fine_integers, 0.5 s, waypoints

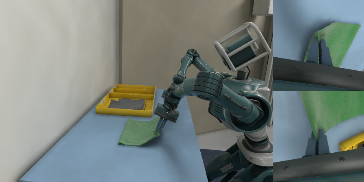R 397 -122 93, 34 14 -93, 94 -5 34, 3. L 419 142 91, 34 0 -94, 94 -1 34, 4. Base. Camera 382 1144 555, 15 -95 -26, -99 -16 2
39720,-12245,9267,21187,20604,5192,299,41907,14217,9060,20454,20202,3645,408,0,0,0

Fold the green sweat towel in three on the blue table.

35273,-12297,7201,21497,20987,4564,140,37510,14304,7166,20727,20485,3132,377,0,-23,0
